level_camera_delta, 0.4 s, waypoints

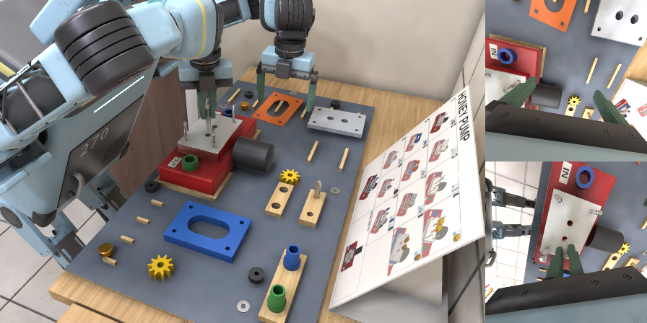R -74 474 778, 1 100 0, 99 -1 16, 11. L 107 471 831, 0 100 0, 93 0 -37, 110. Base. Camera 626, 1 62 78, 100 -1 0

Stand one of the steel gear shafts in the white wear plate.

R497506502500503500498 L500500500 B500500500
